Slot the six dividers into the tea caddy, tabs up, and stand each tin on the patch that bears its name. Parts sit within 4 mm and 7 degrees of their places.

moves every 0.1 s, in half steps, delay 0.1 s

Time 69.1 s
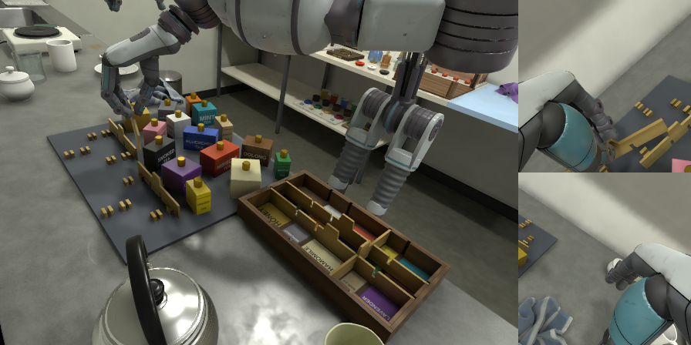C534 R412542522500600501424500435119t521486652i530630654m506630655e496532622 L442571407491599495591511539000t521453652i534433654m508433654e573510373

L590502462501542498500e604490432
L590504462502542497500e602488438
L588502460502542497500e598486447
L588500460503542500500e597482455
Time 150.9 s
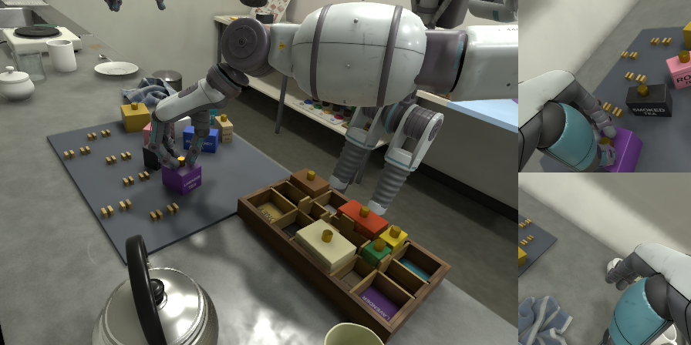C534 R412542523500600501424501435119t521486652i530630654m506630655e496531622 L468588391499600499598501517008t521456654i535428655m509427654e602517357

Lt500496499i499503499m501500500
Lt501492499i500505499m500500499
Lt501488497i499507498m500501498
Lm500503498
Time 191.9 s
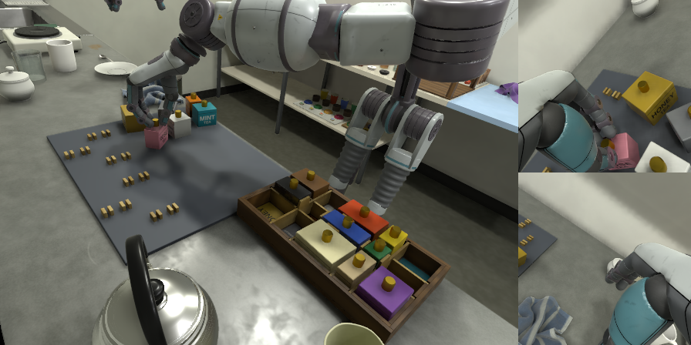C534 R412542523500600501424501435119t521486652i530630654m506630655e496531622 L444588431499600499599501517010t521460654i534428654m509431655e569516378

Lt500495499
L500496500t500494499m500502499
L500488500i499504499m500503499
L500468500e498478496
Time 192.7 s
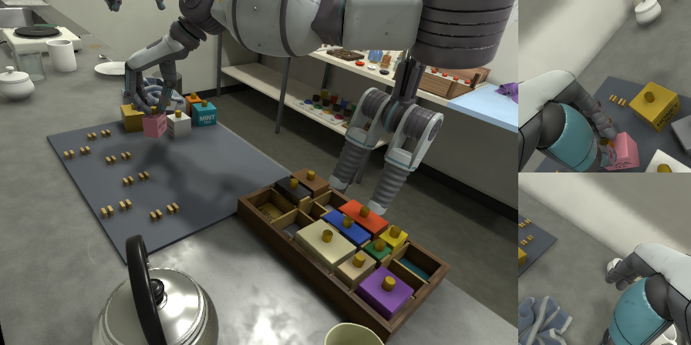C534 R412542523500600501424501435119t521486652i530630654m506630655e496531622 L444578431499600499599502517007t521457653i533430655m509430654e569510377

L538450465500492500500t501491497i499506498m500504498e535472466
L562468446500488500500t501490497e557482452
L581484433501486498500e574490443
L589492426501484498500e584492442
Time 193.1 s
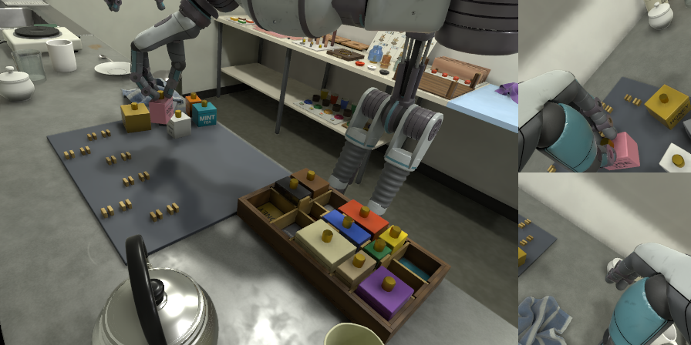C534 R412542523500600501424501435119t521486652i530630654m506630655e496531622 L452568425499600499597502523007t521457653i534430655m509430654e577504370

L590498424500482500500e586494446
L589500426500480500500e588496450
L590504424500480497500e587498455
L589502426500480497500e589496459
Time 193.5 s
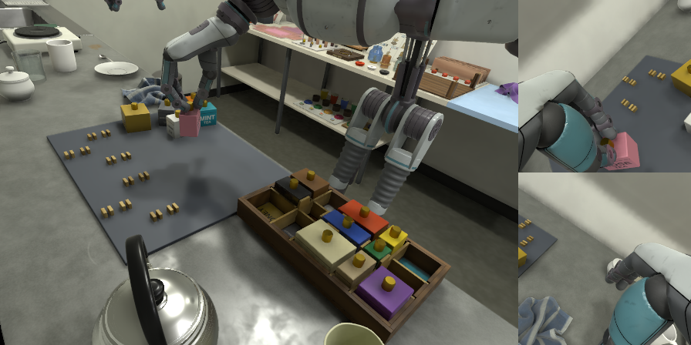C534 R412542523500600501424500435119t521486652i530630654m506630655e496531622 L471567409498600499594502535006t521457653i534431655m509430654e595503358

L590500424501480498500e591496463
L590500424501480498500e594496467
L590500424500480497500e594496472
L589500426500480497500e593494478
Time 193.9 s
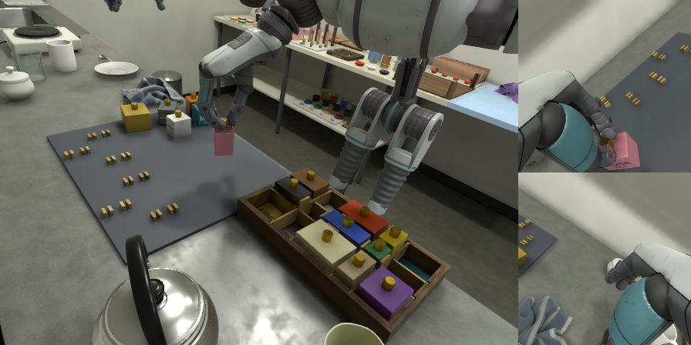C534 R412542523500600501424501435119t521486652i530630654m506630655e496532622 L490567394499600499588502548006t521457653i534431655m509430654e615503350

L589502426500480497500e595492482
L589504426501478498500e595494485
L587500425500478500500e595492488
L589500426498480499500e596494493
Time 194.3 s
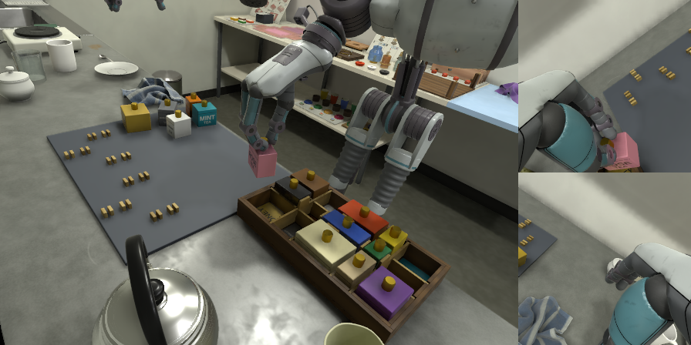C534 R412542523500600500424500435119t521486652i530630654m506630655e496531622 L509567379499600499579501561006t521457653i534431655m509430654e636502346

L589498426498480499500t500494498i499505498m500502499e596492498
L589498426501480498500t500493498e596490501
L589504426501480498500t500492498i499506498m500503499e595492505
L589502426500482497500t501490498e595492509
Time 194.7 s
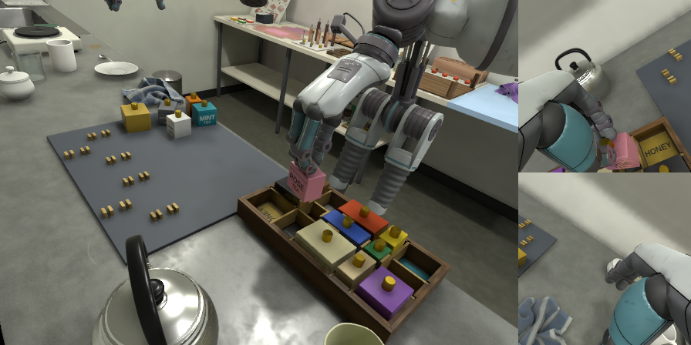C534 R412542523500600501424500435119t521486652i530630654m506630655e496531622 L528567363499600499569501572007t521458653i534431654m509430654e657500346

L587496425498482499500e592488513
L590504427501482498500t501493499i499504499m499503499e591492517
L587504428500482500500e589492520
L582508428500484500500t501494498e578488522
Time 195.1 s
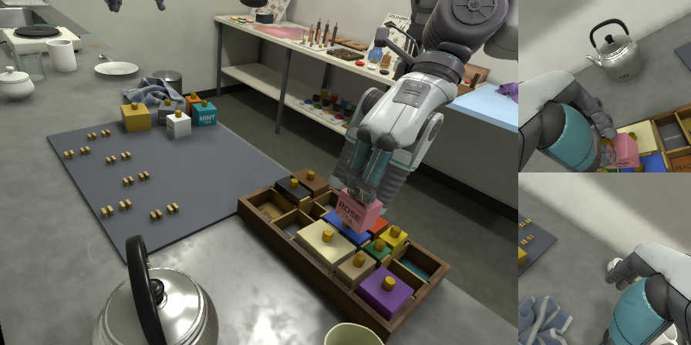C534 R412543523500600501424501435119t521486652i530630654m506630655e496532622 L547567348500600500559500581007t521457653i534431655m509430655e677499349

L575522438498486499500i499505498
L551526458498492499500
L524522478498496499500
L509520491
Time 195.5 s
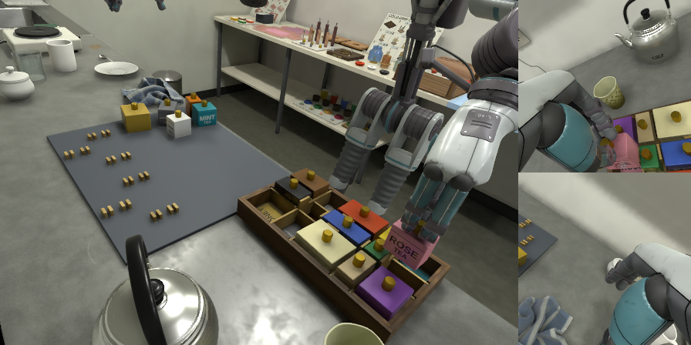C534 R412542523500600501424500435119t521486652i530630654m506630655e496531622 L562571336500600499551501586007t521458653i534431655m509430655e691497353

L501516498
L500508500500500500500
L500502500
hold
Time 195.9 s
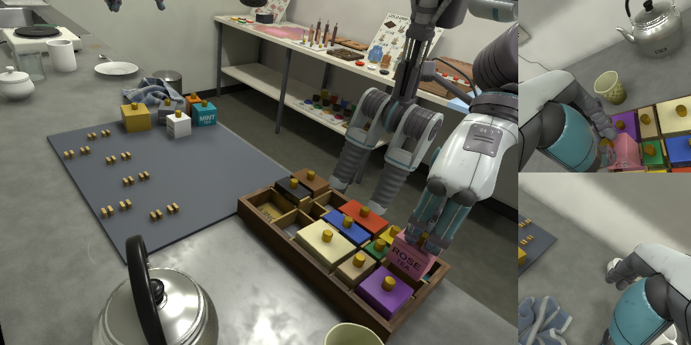C534 R412542523500600501424501435119t521486652i530630654m506630655e496531622 L563574334500600499551501586007t521458653i534431654m509430655e691498354

hold
L498502499497498500500
L498506499497496500500
L497516500
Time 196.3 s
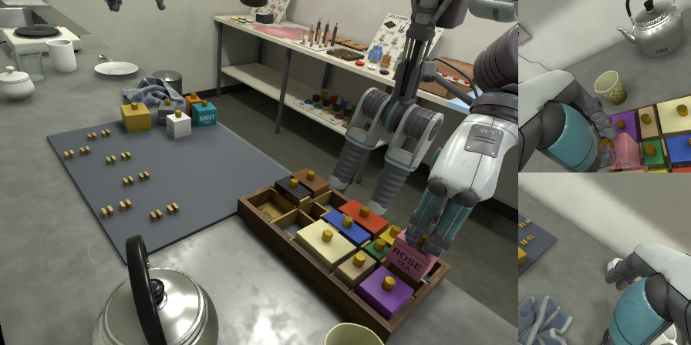C534 R412542523500600501424501435119t521486652i530630654m506630655e496531622 L564574334500600498550502586007t521458653i534431654m509430655e691498354

L500522500
L500530500
L500534500
L500538500
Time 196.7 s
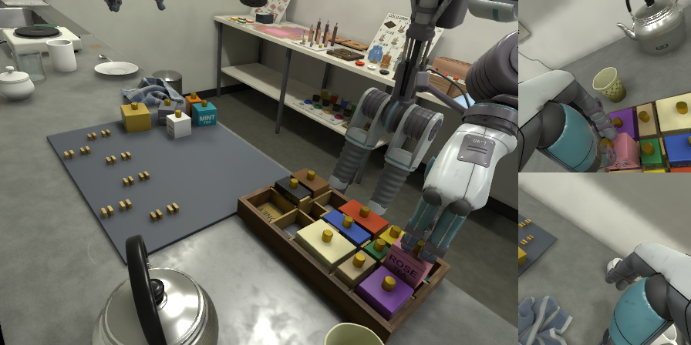C534 R412542523500600501424501435119t521486652i530630654m506630655e496531622 L563579334500600498549502587007t521458653i534431654m509430655e690500353

L500538500
L500534500499500502500
L500524500
L502514501
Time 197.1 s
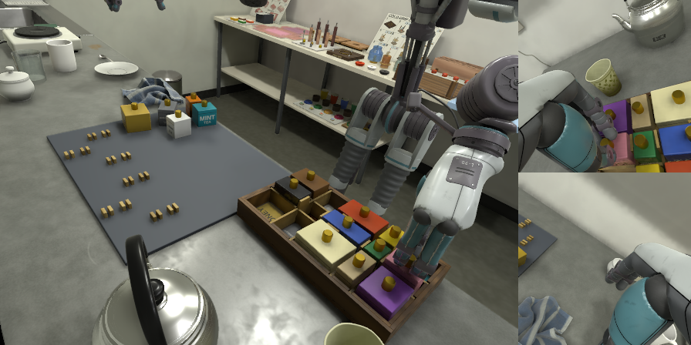C534 R412542523500600501424501435119t521486652i530630654m506630655e496531622 L563586334500600498549502587007t521458653i534431654m509430655e689502353

hold
hold
hold
Lt501496499i499502499m500501499
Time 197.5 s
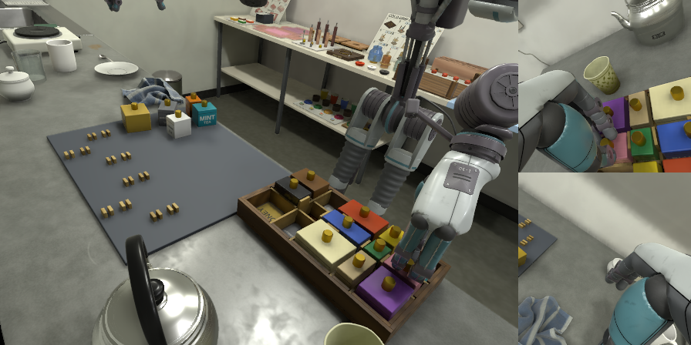C534 R412542523500600501424501435119t521486652i530630654m506630655e496531622 L563588334499600497549503587007t521458653i534431654m509430654e689503353

Lt500501500i500501500m500501500
Li500499500m500499500
L500500500500498500500t500501500m500499500
Lt500501500i500499500m500498500
Lt500501500i500498500m500498500
L500496500t500505500i500494500m500494500
L500490500t501507500i500488500m500490500
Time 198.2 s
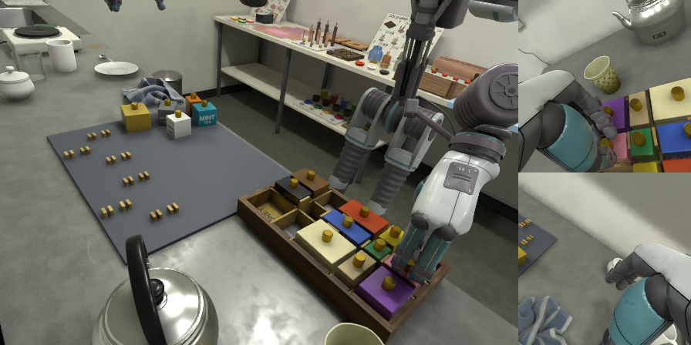C534 R412542523500600501424501435119t521486652i530630654m506630655e496531622 L563588334499600497548503587011t520460653i534429655m509428655e689503353

L500478500i500490500
L499468502500502500500t501503500
L492464507e497484498
L483466517501504498500
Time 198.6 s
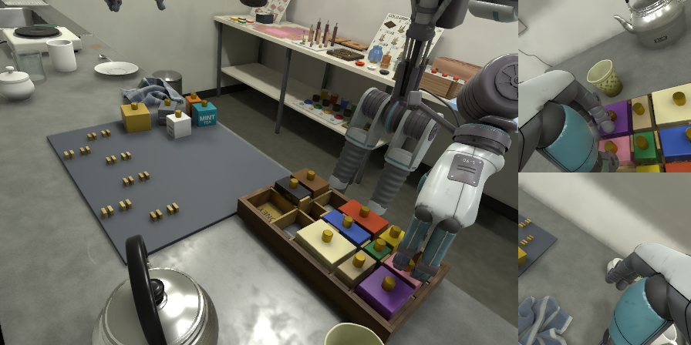C534 R412542523500600501424501435119t521486652i530630654m506630655e496531622 L563584334499600497549503587027t521466653i534418655m509419655e689502353

L463470537501506498500
L446476557500508500500
L433488572500510500500
L425496579500510500500e418510480
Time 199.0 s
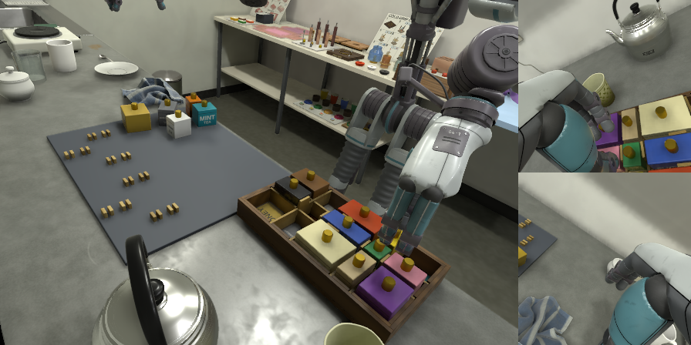C534 R412542523500600501424501435119t521486652i530630654m506630655e496531622 L556577341499600498552503585028t521466653i534418655m509418655e684501351

L422500584500512500500e410510481
L422498584500514500500e406512486
L422500584500514500500e405516491
L422498584500514500500e403514494
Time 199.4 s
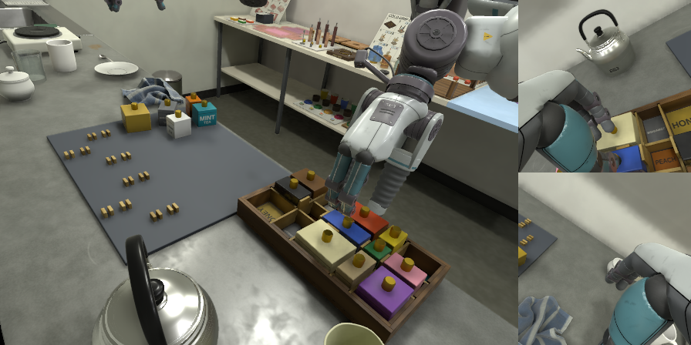C534 R412542523500600501424501435119t521486652i530630654m506630655e496531622 L540577358499600497559502580028t521466653i534418655m509418655e666503347

L422500584500514500500e402514498
L423500582500514500500e402514503
L422500584502514501500e401512507
L422500584503514500500e400512511
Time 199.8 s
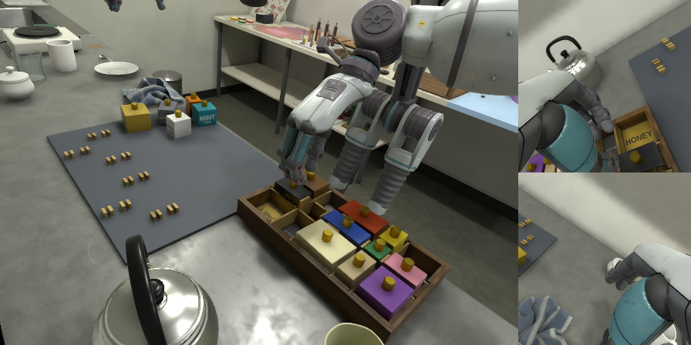C534 R412542523500600501424501436119t521486652i530630654m506630655e496531622 L523577376499600497567503574028t521466653i534418655m509418655e645506346

L423498582500514500500e401512514
L423498582500514500500e401510520
L423502582500514500500e404512524
L422498584502514501500e404508529
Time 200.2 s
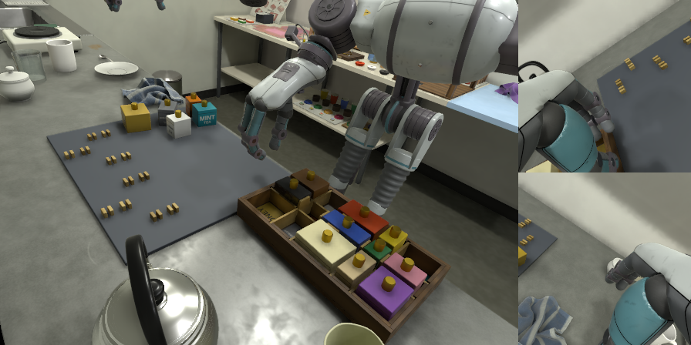C534 R412542523500600501424501435119t521486652i530630654m506630655e496531622 L507577393500600498574502567028t521466653i534418655m509418655e624509349

L423500585502514501500e405508532
L422500584500514500500e407508536
L423500582500514500500e409508540
L423498582500514503500e411506544
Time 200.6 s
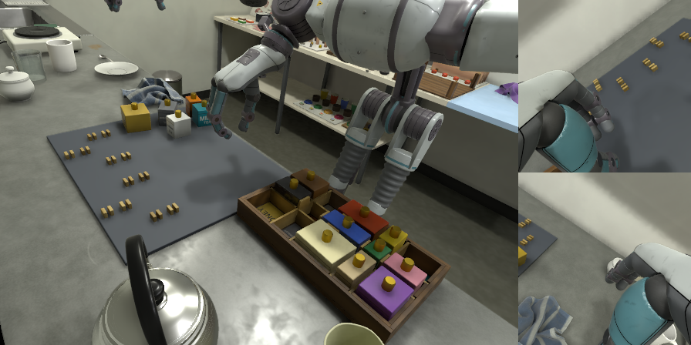C534 R412542523500600501424501435119t521486652i530630654m506630655e496531622 L490577410500600498581501559028t521466653i534418655m509418655e603510356

L424500583500514503500e413506548
L423498585502514501500e415506552
L422498584502512501500e418504559
L423502582500512500500e421506561
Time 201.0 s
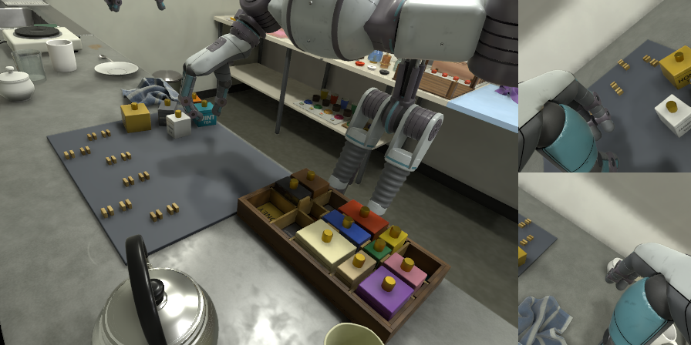C534 R412542523500600501424501435119t521486652i530630654m506630655e496531622 L473576428500600499586501551028t521466653i534418655m509418655e584511366

L429510577499510502500e429510560
L440520565500510503500e443514555
L461522541
L481518519
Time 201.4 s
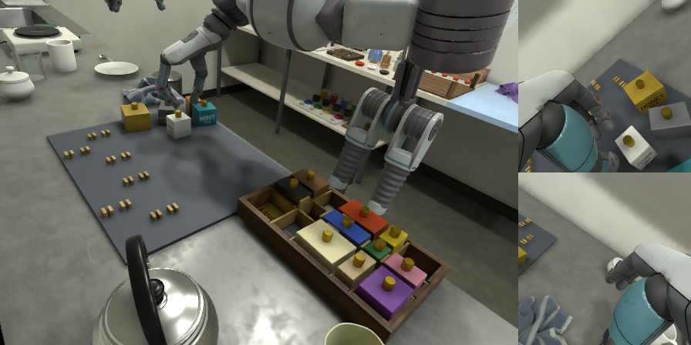C534 R412542523500600501424501436119t521486652i530630654m506630655e496531622 L458579444500600499590501544028t521466653i534418655m509418655e568513378

L496518505
L500514500500502500500
hold
hold
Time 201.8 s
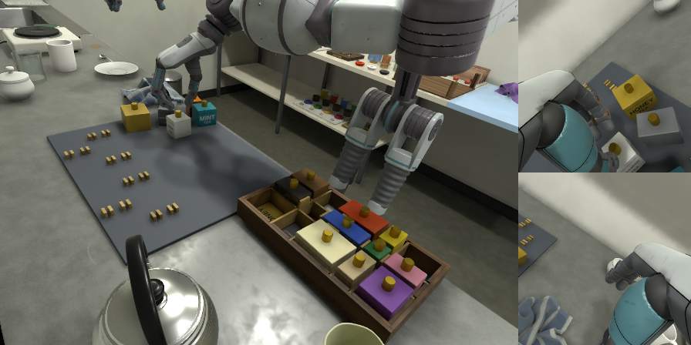C534 R412542523500600501424501435119t521486652i530630654m506630655e496531622 L455582446499600499591501542028t521466653i534418655m509418655e566515381

hold
L500500500
L500502500t500497500i500502500m500502500
L500516500t500494500i500505500m500505500
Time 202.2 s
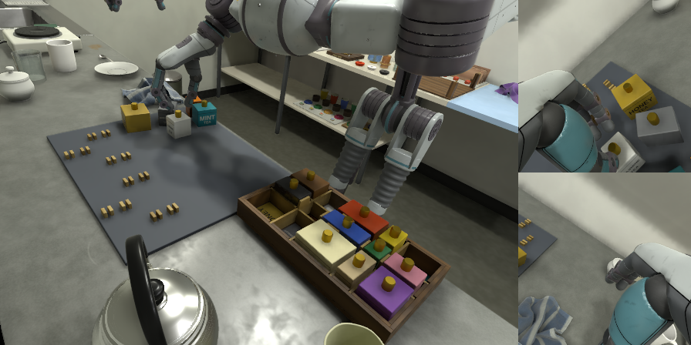C534 R412542523500600501424501435119t521486652i530630654m506630655e496531622 L455582446499600499591501542028t521466653i534418655m509418655e566515381

L500530500
L500530500t500495500i500505500m500505500
L499518502t500495500i500505500m500505500
L500508503i500505500m500505500
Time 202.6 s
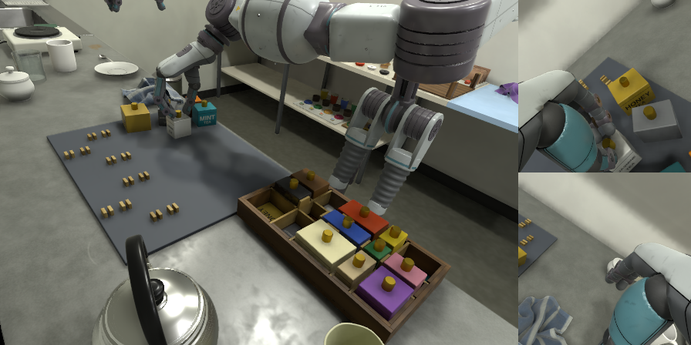C534 R412542523500600501424501435119t521486652i530630654m506630655e496531622 L455587446500600499591501542016t522460653i534424655m509424655e566518382

L502504501t500495500i500505500m500505500
Lt500495500i499506500m500505500
Lt500495500i499506500m500501500
Lt500497499i499502499m500502499
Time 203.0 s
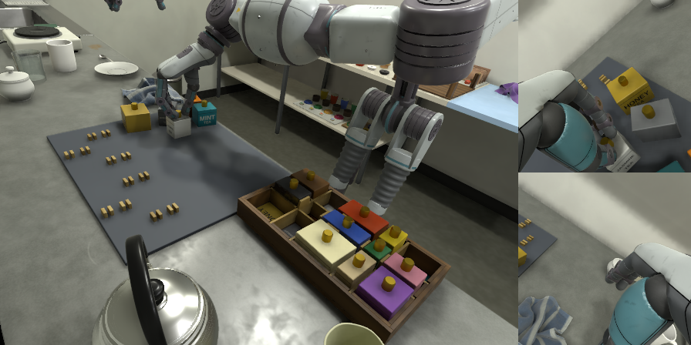C534 R412542523500600501424501435119t521486652i530630654m506630655e496531622 L455588446499600499591501542008t522457654i534429655m509429655e566519382

Lt500494497i499502498m500503498
Lt501490496i499504497m500505497
hold
hold
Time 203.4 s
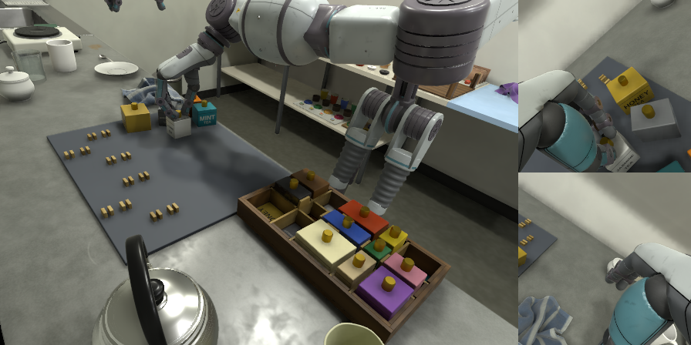C534 R412542523500600501424501435119t521486652i530630654m506630655e496531622 L455588446500600499591501542007t522456653i534429654m509429654e566519382

hold
L500496500i499504499
L500490500e498490496
L500470500e498478493
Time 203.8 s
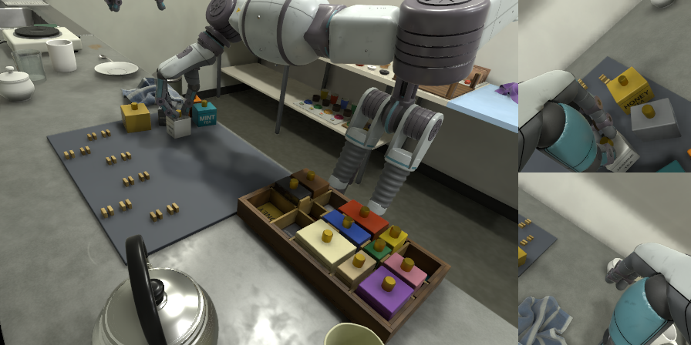C534 R412542523500600501424501435119t521486652i530630654m506630655e496531622 L455588446500600499591501542006t522456653i534429654m509429654e566519382

L500450500e498470493
L501430498e500462490
L508428493e505462486
L522440484e518468476
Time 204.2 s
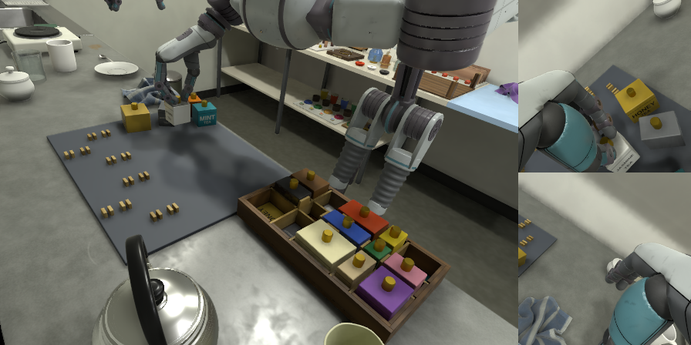C534 R412542523500600501424501435119t521486652i530630654m506630655e496531622 L455576446499600499591501542006t522456653i534429654m509429654e566513380

L534452470e531472464
L559470454e555480448
L576480437e576488437
L587490428e589492432
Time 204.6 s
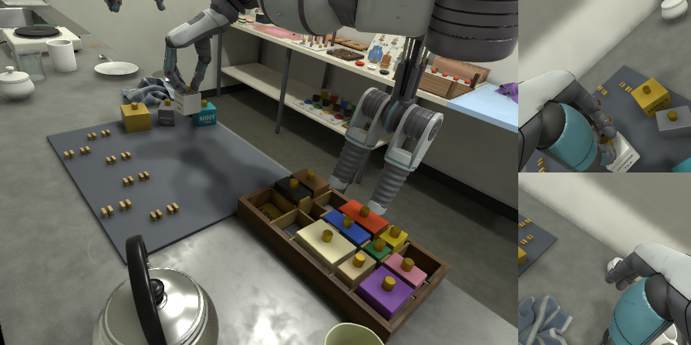C534 R412542523500600501424501435119t521486652i530630654m506630655e496531622 L465568439499600499591501542006t522456653i534429654m509429654e573507373

L590500427e594496435
L589502429e598496440
L586500429e602492445
L588502430e605492451
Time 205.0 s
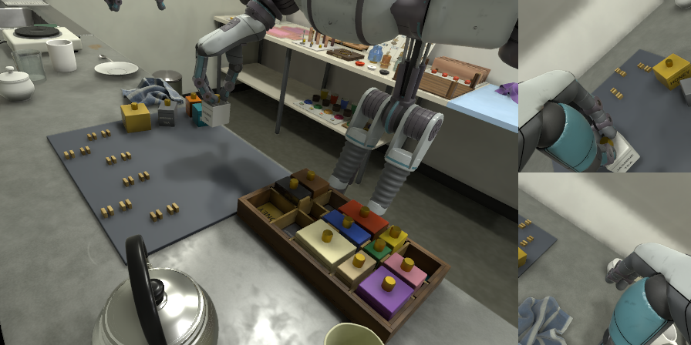C534 R412542523500600500424500435119t521486652i530630654m506630655e496531622 L483566424498600499591502542006t522456653i534429654m509429654e592506360

L589504429e610494454
L590500427e614492459
L589502429e615490465
L587500428e617490472
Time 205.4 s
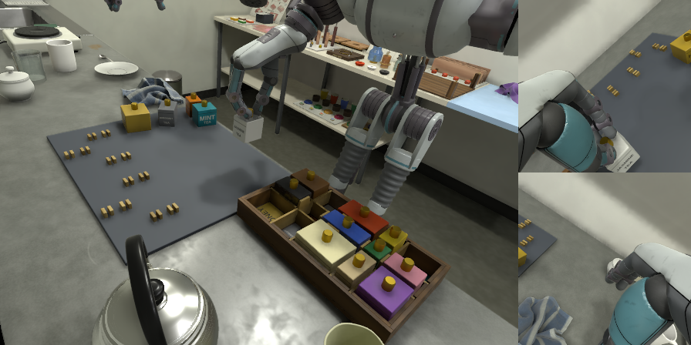C534 R412542523500600500424500435119t521486652i530630654m506630655e496531622 L503567409499600499591502542006t522456653i534429654m509429654e616505351

L586500429e620488478
L586500429e622488485
L588502430e623486491
L589502429e626486497
